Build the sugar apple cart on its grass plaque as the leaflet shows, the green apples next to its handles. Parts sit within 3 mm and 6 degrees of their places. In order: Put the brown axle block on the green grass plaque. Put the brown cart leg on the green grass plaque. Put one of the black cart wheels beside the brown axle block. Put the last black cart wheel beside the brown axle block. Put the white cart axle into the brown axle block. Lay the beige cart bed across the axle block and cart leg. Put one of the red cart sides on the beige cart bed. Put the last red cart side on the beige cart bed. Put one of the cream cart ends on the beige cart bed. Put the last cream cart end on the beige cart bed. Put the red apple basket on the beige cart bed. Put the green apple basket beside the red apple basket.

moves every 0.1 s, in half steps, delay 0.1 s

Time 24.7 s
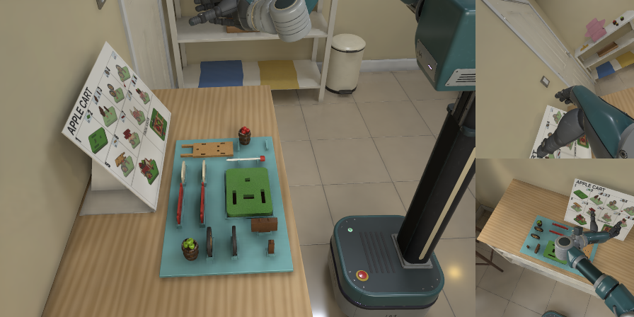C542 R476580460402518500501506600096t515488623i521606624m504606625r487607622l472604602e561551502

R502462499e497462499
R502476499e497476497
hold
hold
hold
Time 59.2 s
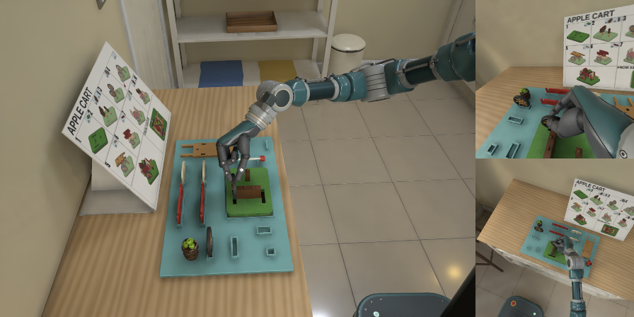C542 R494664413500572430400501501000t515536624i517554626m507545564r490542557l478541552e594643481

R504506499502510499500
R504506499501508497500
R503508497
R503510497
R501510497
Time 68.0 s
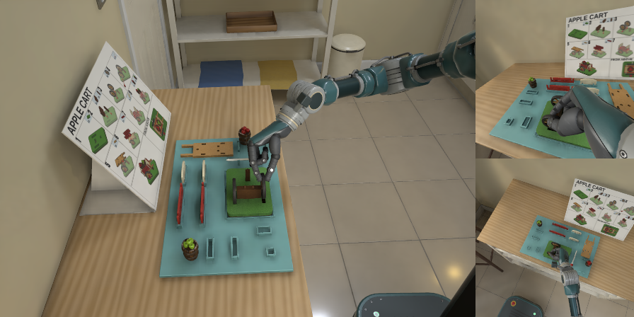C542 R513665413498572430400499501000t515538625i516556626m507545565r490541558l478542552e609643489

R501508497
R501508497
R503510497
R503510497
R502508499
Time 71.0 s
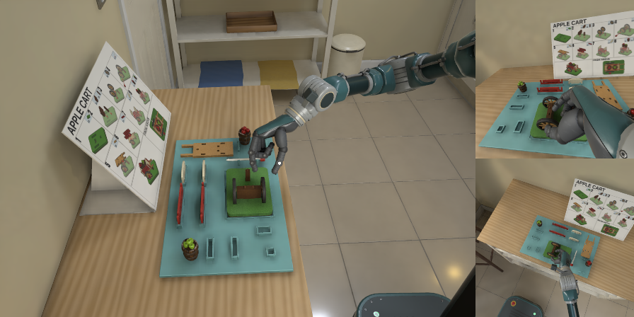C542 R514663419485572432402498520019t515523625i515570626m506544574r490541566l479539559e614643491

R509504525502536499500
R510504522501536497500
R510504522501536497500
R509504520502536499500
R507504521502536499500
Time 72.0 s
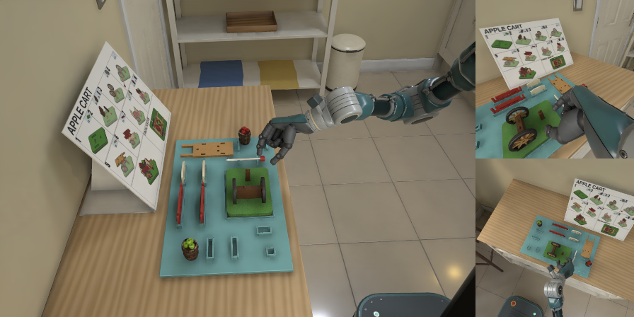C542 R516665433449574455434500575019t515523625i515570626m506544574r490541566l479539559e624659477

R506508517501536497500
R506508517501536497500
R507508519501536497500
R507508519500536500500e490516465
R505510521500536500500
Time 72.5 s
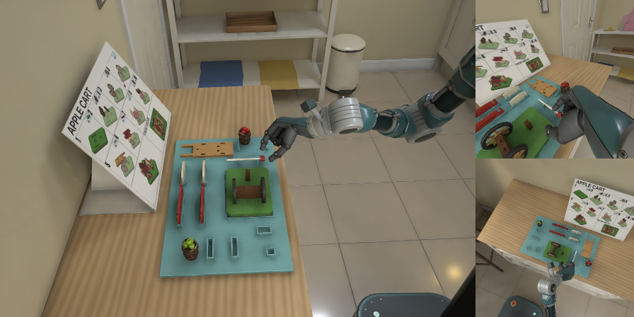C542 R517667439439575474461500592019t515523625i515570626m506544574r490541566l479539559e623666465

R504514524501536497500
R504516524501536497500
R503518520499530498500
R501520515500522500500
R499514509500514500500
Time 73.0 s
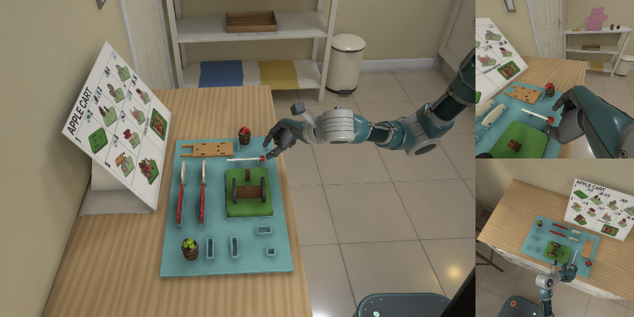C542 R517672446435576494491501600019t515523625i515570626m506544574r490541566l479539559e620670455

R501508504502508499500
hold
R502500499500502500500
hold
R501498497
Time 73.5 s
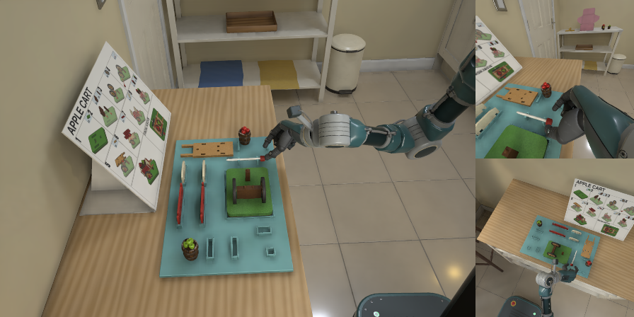C542 R517673447435576497496501600019t515523625i515570626m506544574r490541566l479539559e620670454

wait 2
R495526498t500504500i500496500e506498504
R489550498t500506500i500493500e510500503
R491542499t500506500
R499514498t500505500i500493500
R504500499501500502500t500505500i500493500
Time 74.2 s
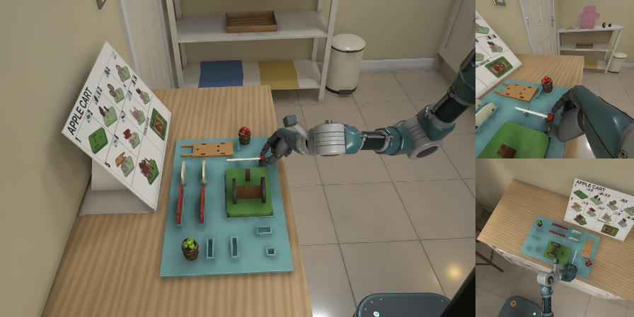C542 R515680447435576497495501600011t515528625i515565626m506544574r490541566l479539559e621670454

Rt500505500i501493500
Rt500505500i501493500
Rt500503499i501495498
Rt500507498i501491497m500500498r500500499l500500499
Rt501512496i502488495m500500497r500500497l500500497
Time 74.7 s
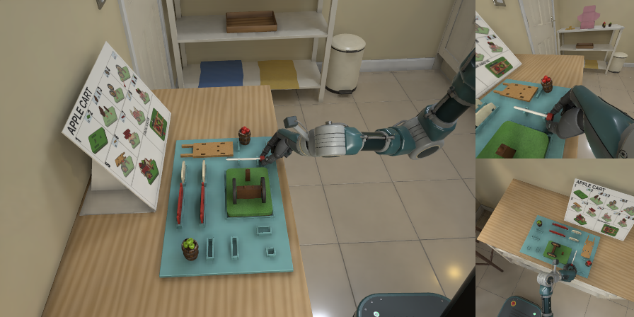C542 R515680447434575497495501600005t515531625i516558626m506544574r490541566l479539559e621670454

R501496497t501513496
R501482497t501514496i502487496m500500497r500500497
R502468495m500500497r500500497l501501498
R516460486t501513496m500500497l501501498
R532458472500502500500m500500497r500500497l501501498
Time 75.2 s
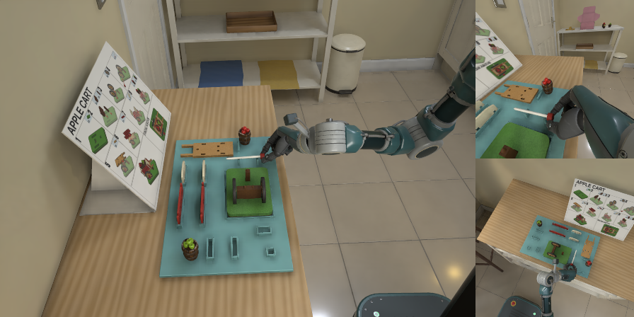C542 R515676447434575497495501600003t515533624i516558626m506544569r490541562l479540556e620670453

R555460453t502512496m500500497l500500498e512508485
R569462437m500500497r500501497l500500498e518510479
R576468428500502500500e532516453
R579474423m500500497r500501498l500501498e540520433
R577486418500502500500
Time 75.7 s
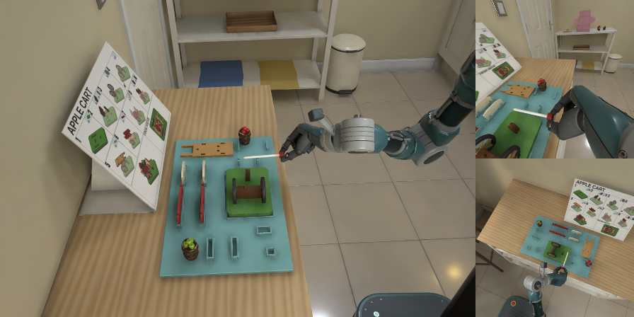C542 R531667433434575497497501600003t515533624i516558626m507544566r490541558l479540553e626673444

R571500418i502487495m500501498r500501498
R550522427500502500500
R529542439
R507544461e517500488
R495536480e506500498
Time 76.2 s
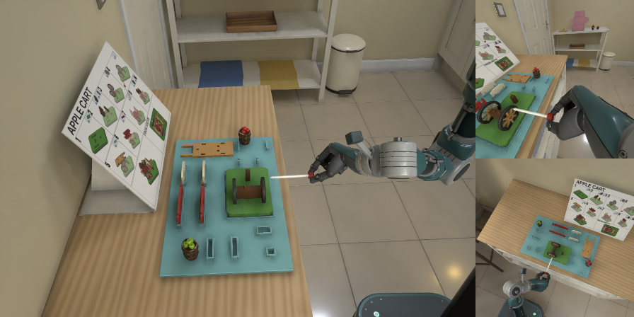C542 R544671415434575498498501600004t515533624i516557626m507545563r490542556l479541551e634675434

R492522494500500500500e499500503
R495512498
R499502496
hold
hold
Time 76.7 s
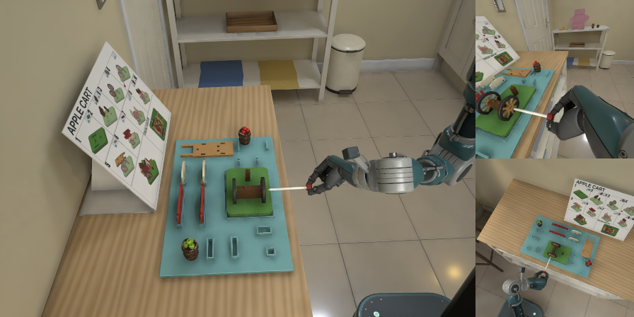C542 R542675414434575498499501600004t515533624i516557626m507545563r490542556l479541551e634675434

hold
R499500498
R497498497
R493498498
R493498498501502502500
R493500498
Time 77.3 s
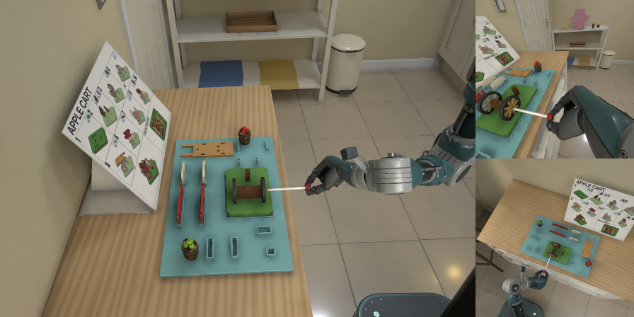C542 R541675414434575499499501600004t515533624i516557626m507545563r490542556l479541551e633675434

R490500497
R490500497
R490498497
R491498499
R489498500
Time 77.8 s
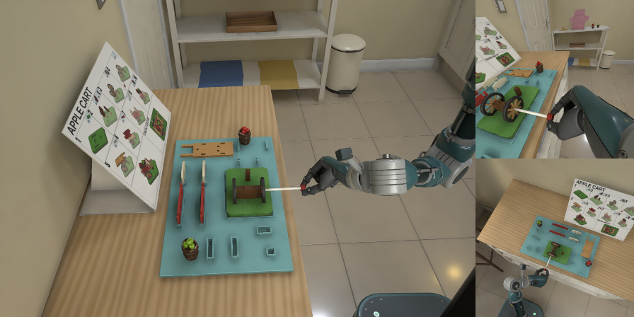C542 R538675414434575499499501600004t515533624i516557626m507545563r490542556l479541551e631675433

R489500498
R490500497
R490500497
R491498499
R490498497
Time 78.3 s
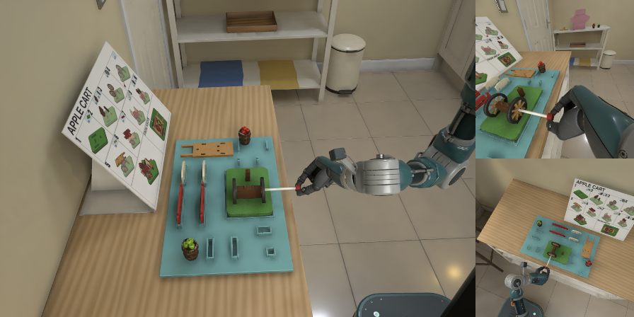C542 R535675414434575499499501600004t515533624i516557626m507545563r490542556l479541551e629675432

R490498497
R490498497
R491500499
R491500499
R489498500
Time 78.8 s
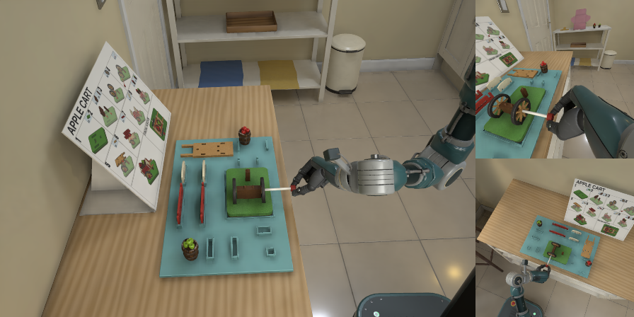C542 R532675414434575499499501600004t515533624i516557626m507545563r490542556l479541551e626675431

R489498498
R490500497e486498503
R490500497
R490498497
R490498497
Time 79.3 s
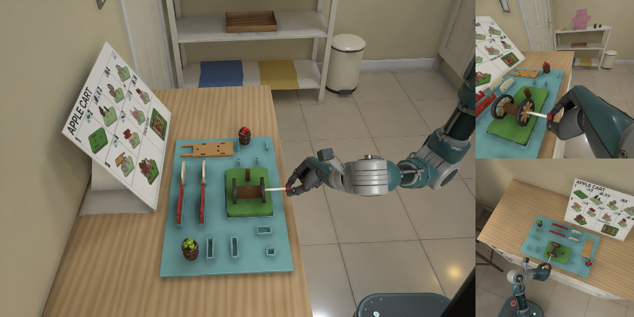C542 R529675414434575499499501600004t515533624i516557626m507545563r490542556l479541551e623675431

R490498497
R491500499
R491500499
R490498497
R490498497
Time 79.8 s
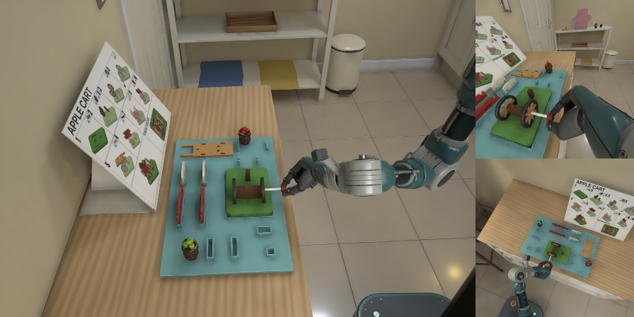C542 R526675414434575499499501600004t515533624i516557626m507545563r490542556l479541551e621674430

R489498498
R489500500
R491498499
R490498497
R490498497
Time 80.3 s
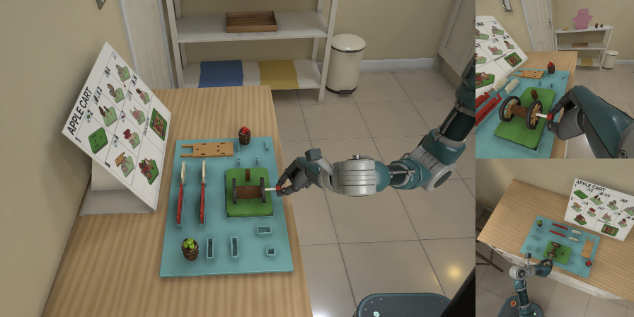C542 R523675413434575499499501600004t515533624i516557626m507545563r490542556l479541551e618674429

R490500497t503513497i502488496r499501499l500501500
R490500497
R489498498
R489498500
R491498499
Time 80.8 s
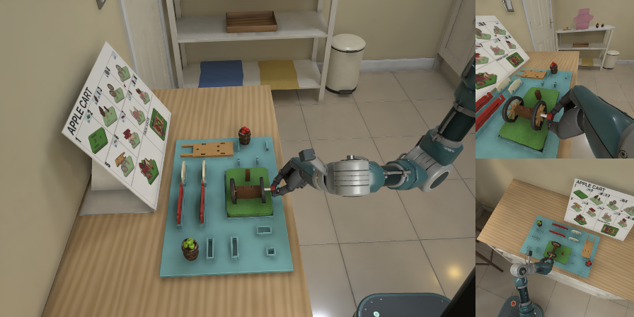C542 R520675413434575499499501600004t516533625i516558626m507545563r490543556l478542551e616674428

R491500499
R490498497
R490498497
R490498497
R493500498
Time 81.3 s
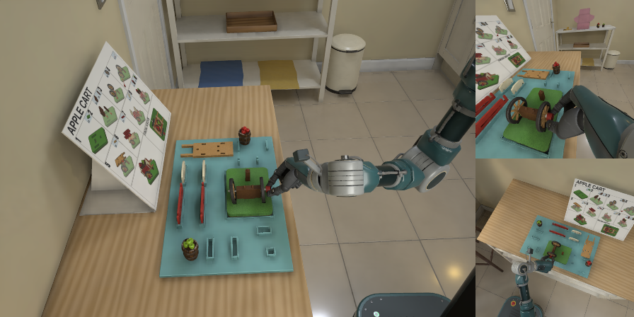C542 R517675413434575499499500600004t516533625i516558626m507545563r490543556l478542551e614673427

hold
hold
R504498499e496498506
hold
hold
hold
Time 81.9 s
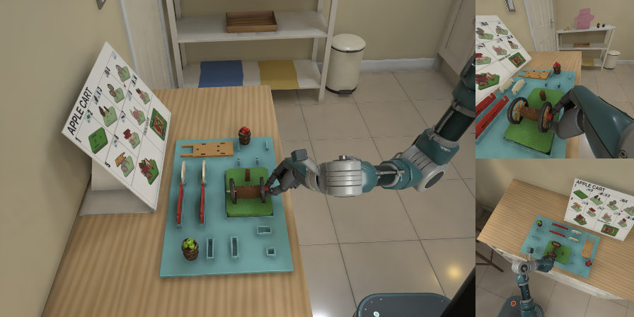C542 R516675413434575499499500600004t516533625i516558626m507545563r490543556l478542551e613673428

hold
R506500498
hold
hold
hold
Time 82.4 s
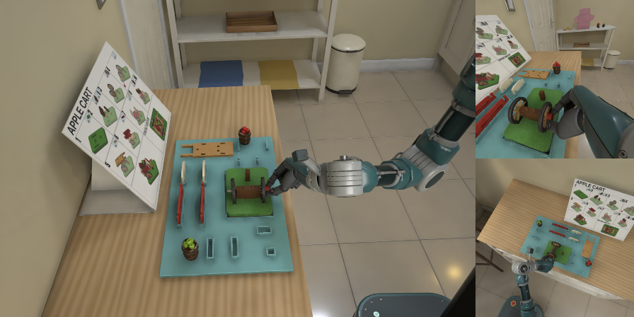C542 R517675413434575499499501600004t516533625i516558626m507545563r490543556l478542551e614673428

hold
Rt501510497i502490497
Rt500503499i500497499
Rt500499500i500501500
Rt500499500
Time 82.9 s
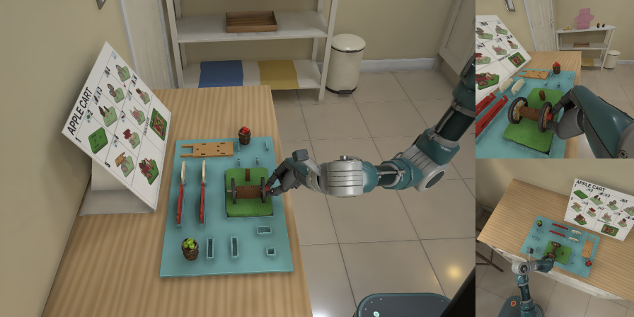C542 R517675413434575499499501600005t515532625i516559626m507545563r490543556l478542551e614673428

Rt501498500i500502500
Rt501498500i500502500
Rt500495499i499507499m500500502r500499501l500499501
Rt499491499i499510499m500501504r500499502l500500503
Rt499494500m500499505r500498506l500499504
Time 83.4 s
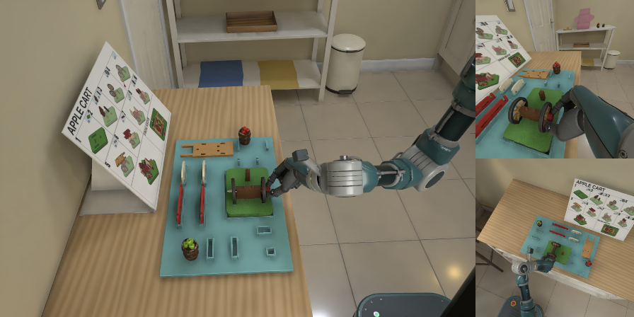C542 R517675413434575499499501600014t515527624i515565625m507545565r490542557l478542552e614673428

Rm500498507r500499504l501498506
R504496499i500501500r501497504
R510486499t500501500r500498503l500499502
R519472500m500500502r500499503l500500502
R516460498m500500502
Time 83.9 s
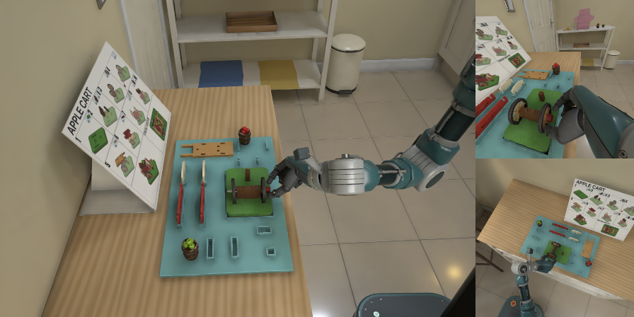C542 R518674413434575499499501600018t515523625i515570625m507543572r490539563l478540558e614673428

R508454499
R501452497m499500502r500501502
R501454497l501499501e473492497
R501470497
R502488499
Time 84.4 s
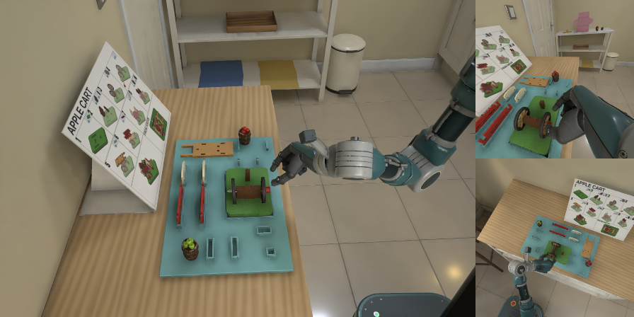C542 R519662413434575499499501600018t515524624i515570625m506543574r490540566l479539560e609672427

hold
hold
B501499500
B508497500
B520493501
B533488501
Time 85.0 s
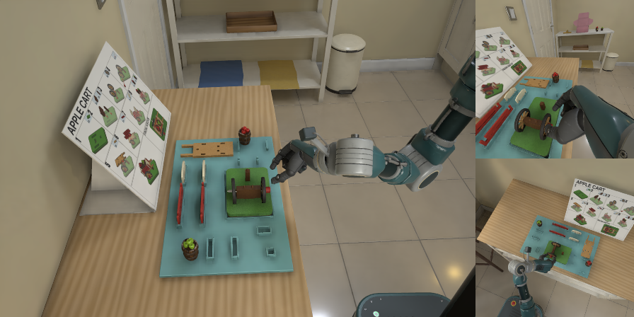C542 R518661414433575499499500600018t515524624i515570625m506543574r490540566l479539560e606672428

B541484501
B543484501
B538486501
B528490501
B514495500
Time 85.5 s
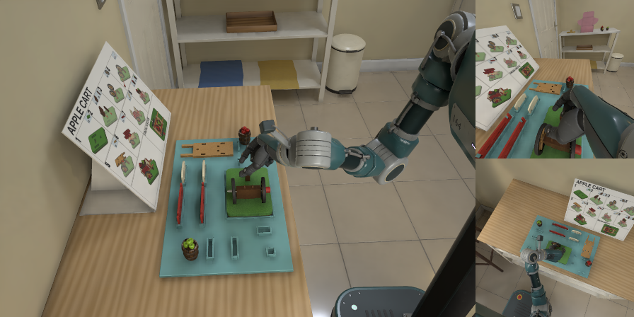C542 R498662421434575499499501600018t515524624i515570625m506543574r490540566l479539560e589672434

hold
hold
hold
hold
hold
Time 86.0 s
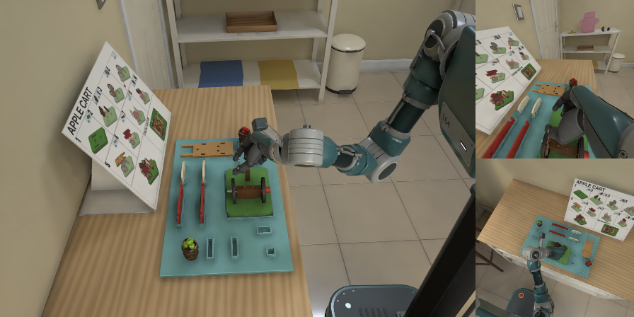C542 R496661421433575499499500600018t515524624i515570625m506543574r490540566l479539560e586672435

hold
hold
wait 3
Rt500499500i500501500
Rt500494501i500508501m500501505r500499503
Rt500482502i500519502m499510529r500498518l501498510
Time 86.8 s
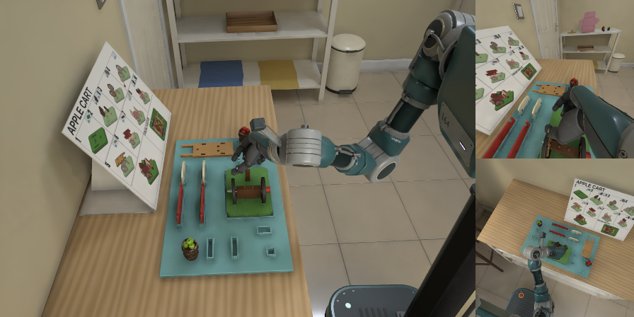C542 R496662422434575499499501600019t515523625i515571625m506543575r490540566l479539560e586672435

Rt500471500i501528500m498537547r498518546l500505533
Rt500471497i504526497m498560542r497557552l496534547
Ri505516497m499553522r497562536l492563532
Rt500490498i504508498m500524504r499549510l492557511
Rm500510499r500521498l497532496
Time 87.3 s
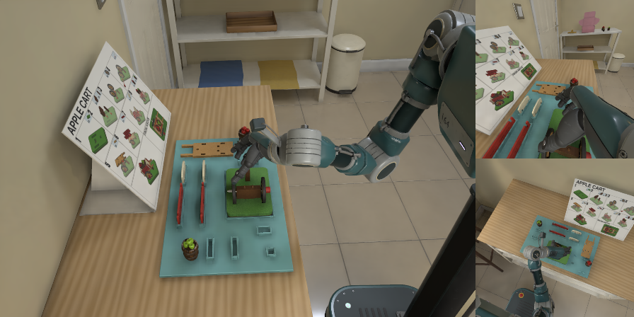C542 R496662422434575499499501600096t515490623i519604624m504601626r487593624l474582609e586672435

Rr501509498l500510496
Ri501500500m500505500l501505497
R499496503500494500500t500506501i501491501m500494500r500496500l500497502
R491492516501478496500t500511501i500486501m500487500r500489500l500492504
R485490529501462491500t500516501i500485501r500488500l500490504
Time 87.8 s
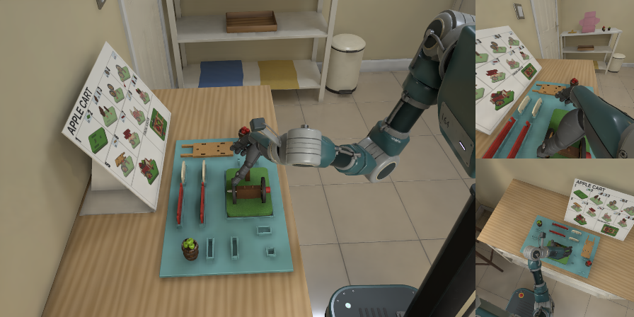C542 R495662422434575498497501600096t515489623i521604625m504605625r488606622l473601604e586672436

R481492536502450489500i500494500m500489500r500488500l500493503
R481498536504444488500i500495500m500495500r500495500l500497501e503490586
R482500532504442488500t500503500i500499500m500499500r500495500e502484590
R482500528507442489500i500498500m500498500e501480587
R482500526507444491500e500474583
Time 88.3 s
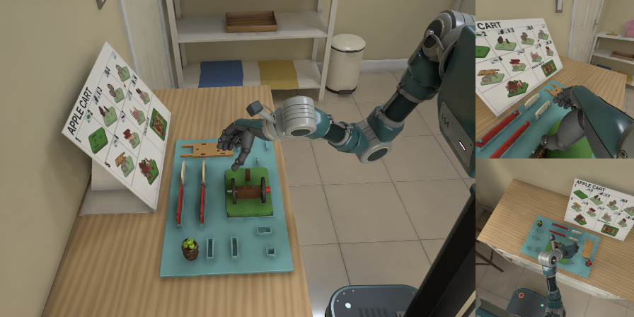C542 R490661430450582472451501587070t515505624i521589625m504590625r488590622l472591609e586669458

R483502525507444491500
R483502523509444490500l500499500
R485502522510442492500
R484504521511442494500l500500501
R484504521511444494500l500501500
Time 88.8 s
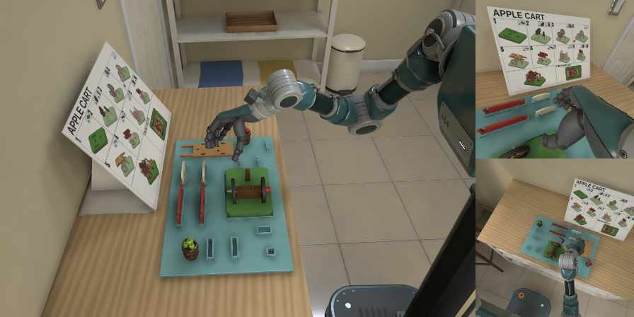C542 R486662436475588459415500552068t515506624i521588625m504588625r488589622l472590609e584660477

R486504520511444496500
R486502520512444498500
R485504518512444498500
R484504516513444500500
R486504515513444502500
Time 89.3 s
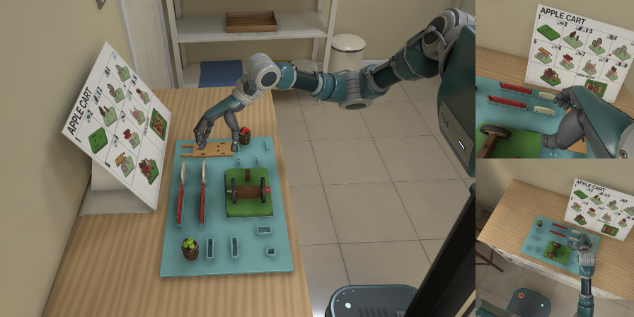C542 R483664441497592462400500509068t515506624i521588625m504588625r488589622l473589609e580651487

R489504517514444504500
R489504517512444504500
R489506517512442504500
R488506515511442507500
R488506515511444507500
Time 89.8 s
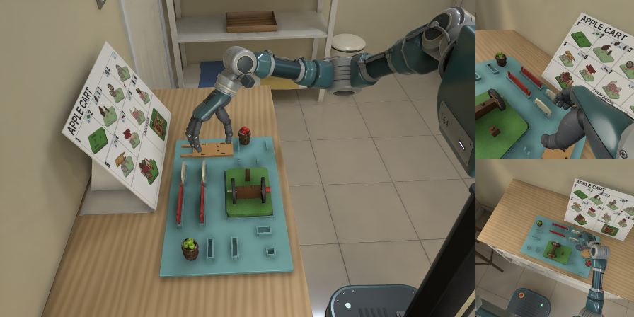C542 R480666446512596476411500454068t515506624i521588625m504588625r488589622l473589609e570642490

R489506517512444509500
R489506517510444509500
R490508519508442512500
R490508519508442512500
R490510519507444513500
